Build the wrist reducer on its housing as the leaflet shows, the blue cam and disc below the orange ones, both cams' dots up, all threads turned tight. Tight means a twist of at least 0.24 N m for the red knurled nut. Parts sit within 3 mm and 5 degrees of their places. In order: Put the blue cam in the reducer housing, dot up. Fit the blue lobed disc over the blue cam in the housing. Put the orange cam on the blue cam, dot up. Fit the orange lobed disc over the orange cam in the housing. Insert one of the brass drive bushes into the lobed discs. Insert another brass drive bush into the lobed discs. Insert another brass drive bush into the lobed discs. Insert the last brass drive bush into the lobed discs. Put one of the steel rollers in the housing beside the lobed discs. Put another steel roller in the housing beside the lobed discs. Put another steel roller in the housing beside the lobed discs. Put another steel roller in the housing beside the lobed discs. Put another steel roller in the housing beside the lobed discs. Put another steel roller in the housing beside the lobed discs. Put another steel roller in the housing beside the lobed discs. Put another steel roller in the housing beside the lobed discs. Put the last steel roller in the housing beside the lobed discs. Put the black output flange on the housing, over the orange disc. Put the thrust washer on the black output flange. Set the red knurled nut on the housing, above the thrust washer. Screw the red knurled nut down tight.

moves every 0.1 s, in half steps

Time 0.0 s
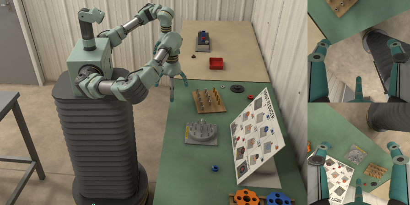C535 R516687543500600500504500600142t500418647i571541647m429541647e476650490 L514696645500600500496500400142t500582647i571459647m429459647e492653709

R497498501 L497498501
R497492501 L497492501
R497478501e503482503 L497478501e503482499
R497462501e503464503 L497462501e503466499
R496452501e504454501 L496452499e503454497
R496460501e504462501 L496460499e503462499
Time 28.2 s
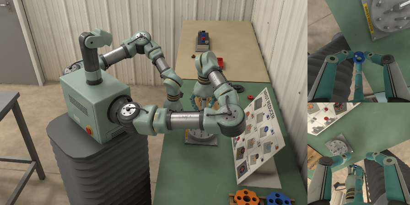C535 R549697514500600500408500460043t500470647i525515647m474514646e559657447 L518740543499600500600501499026t500522646i519490647m483490647e481652597

L497566495
L499566497
L498566499
L496564499
L496564501
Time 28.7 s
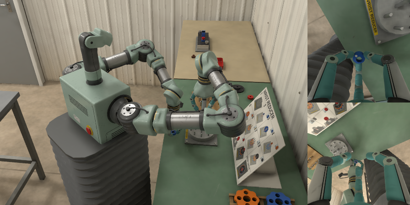C535 R549697513500600500408500461043t500470647i525515647m474514646e559657447 L518754543500600500600500500026t500522646i519490647m483490647e484662596

L496564501
L497562501i491505496m507505496
L496548499
L498534499
L496520499
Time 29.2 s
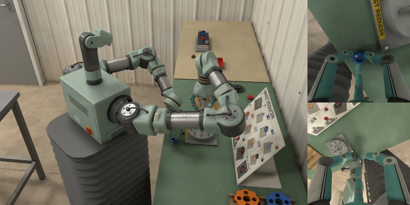C535 R549697514500600500408500461043t500470647i525515647m474514646e559657447 L518766543500600500600500500026t500522646i519489647m483491646e485671594

L496516501
hold
L497502501
hold
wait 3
R494498500
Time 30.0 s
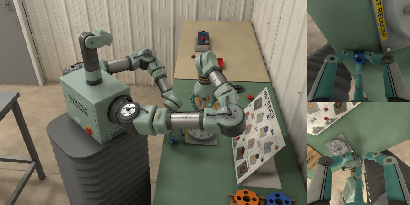C535 R549697513500600500408500461043t500470647i525515647m474514646e559657447 L518768543500600500600500500026t500522646i519489647m482491646e485673594

L495496503
hold
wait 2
L498498499
Lt500495499i493505497m506503498
Lt500498499i498502499m502501499
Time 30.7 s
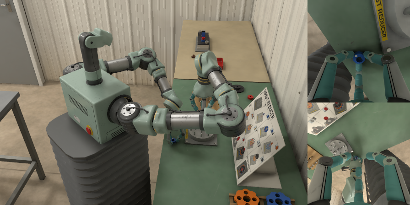C535 R548697514500600500408500460043t500470647i525515647m474514646e559657447 L518768543500600500600500500026t500522646i519489647m482491646e485673594

Lt500501500i501500500m499500500
Lt500502500i502499500m498499500
Lt500503500i503498500m497498500
Lt500504500i504498500m496498500
Lt500506500i506496500m493496500
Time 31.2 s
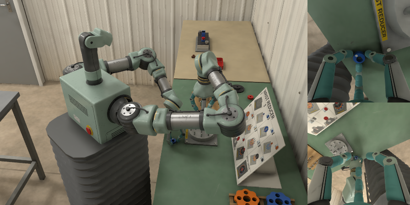C535 R548697514500600500408500461043t500470647i525515647m474514646e559657447 L518768543500600500600500500035t500527647i523487647m478488647e485673594

hold
Lm496497500
hold
L496494501
L496476501
L496454501
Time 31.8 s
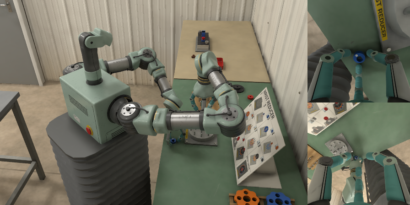C535 R548697513500600500408500461043t500470647i525515647m474514646e559657447 L518768543500600500600500500045t500531647i527485647m473485647e485672595

L498432499
L496422501
L495416503
L491414508
L486416512
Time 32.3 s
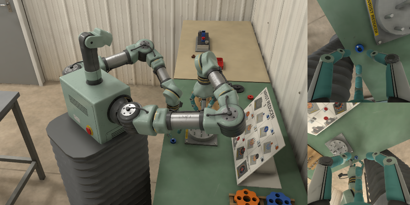C535 R548697513500600500408500461043t500470647i525515647m474514646e559657447 L517751544500600500600500500045t500531647i527485647m473485647e483661597

L480418517
L473424525
L469426532500502500500
L458428545500510500500
L446428556500520500500
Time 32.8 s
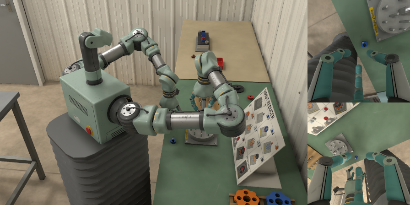C535 R548697513500600500408500461043t500470647i525515647m474514646e559657447 L513736548500600500600500499045t500531647i527485647m473485647e476648603

L436432568500524500500
L428436574500524500500e420444565
L424440579500522500500
L424442581499522502500
L424442581499520502500
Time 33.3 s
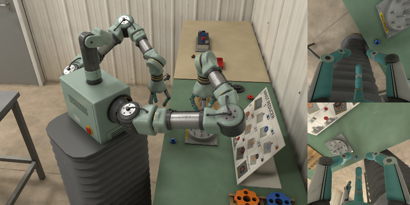C535 R548697514500600500408500461043t500470647i525515647m474514646e559657447 L498721566501600500598499481045t500531647i527485647m473485647e458636618

L426442581501520503500
L424442581502520501500
L424442581502520501500
L424442581500520500500
L424442581500520500500
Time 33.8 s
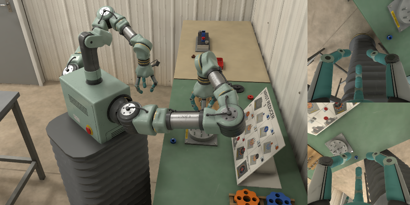C535 R548697514500600500408500461043t500470647i525515647m474514646e559657447 L483709583501600500594499466045t500531647i527485647m473485647e434629630

L424442581499520502500
L424444581501520503500
L426444581501520503500e379490512
L426442579500520500500e381494506
L426442579500520500500e384498501
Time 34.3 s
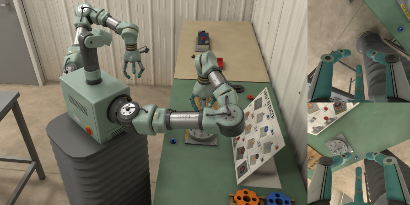C535 R548697514500600500408500461043t500470647i525515647m474514646e559658447 L467697601500600500588499452045t500531647i527485647m473485647e406627635

L428444576500520500500
L438454564502516501500
L453464550502512501500
L472476529502508501500
L488488513
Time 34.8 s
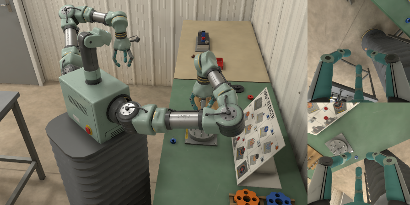C535 R548697514500600500408500461043t500470647i525515647m474514646e559657447 L455688614501600499582499443045t500531647i527485647m473485647e387628634

hold
hold
hold
hold
hold
